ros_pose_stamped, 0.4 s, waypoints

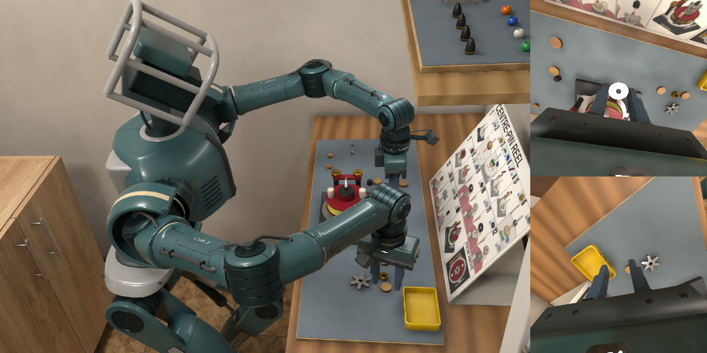R 506 -193 105, 0 0 -100, -94 35 0, 35. L 533 80 124, 0 -1 -100, 0 -100 1, 32. Base. Camera 452 -965 976, -17 78 -60, 99 13 -11
right_pose: {position: {x: 0.5065, y: -0.1935, z: 0.1049}, orientation: {x: -0.570, y: 0.821, z: -0.001, w: 0.001}}
right_gripper: {position: 0.0354}
left_pose: {position: {x: 0.5326, y: 0.0797, z: 0.1237}, orientation: {x: 1.000, y: 0.000, z: 0.001, w: 0.004}}
left_gripper: {position: 0.0323}
base: {forward: 0.0000, left: 0.0000, turn_left: 0.000}

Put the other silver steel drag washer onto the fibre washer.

right_pose: {position: {x: 0.5066, y: -0.1934, z: 0.1053}, orientation: {x: -0.570, y: 0.821, z: -0.001, w: 0.002}}
left_pose: {position: {x: 0.4569, y: 0.0907, z: 0.1668}, orientation: {x: 1.000, y: 0.000, z: -0.003, w: 0.004}}
left_gripper: {position: 0.0224}
base: {forward: -0.0002, left: -0.0002, turn_left: 0.000}
